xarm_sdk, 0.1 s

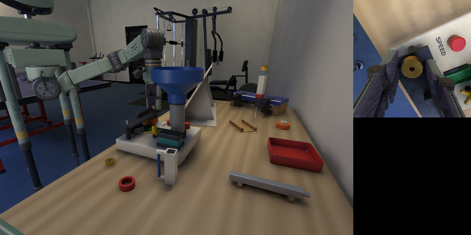R 719 257 123, 0 0 -100, 100 -10 0, 36. Base. Camera 1266 -189 313, -65 68 -34, 72 69 0
arm.set_servo_cartesian([719.4, 256.6, 122.9, 179.9, 0.2, 84.5])
arm.set_gripper_position(257)
base.move(0.0, 0.0, 0.0)

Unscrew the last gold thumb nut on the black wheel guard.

arm.set_servo_cartesian([719.4, 256.6, 121.9, 179.9, 0.2, 56.0])
